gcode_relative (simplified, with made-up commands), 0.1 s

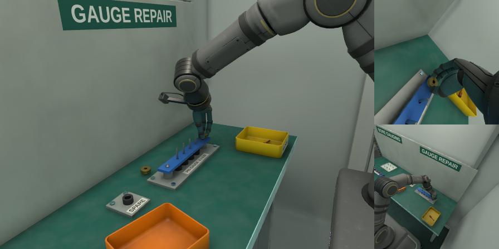R 525 -75 852, 0 0 -100, 6 -100 0, 16, tips 7 25 104, 21 54 105, 6 54 105. Base. Camera 199 552 1142, 48 -80 -35, -86 -51 -3

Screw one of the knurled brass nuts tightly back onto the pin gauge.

G91 G1 X0.4 Y0.8 Z0.1 A-0.1 B0.1 C-3.6 S0.6
M100 (thumb) 0.5 -4.1 1.8
M100 (index) 0.4 1.9 0.0
M100 (middle) -0.3 2.0 0.3
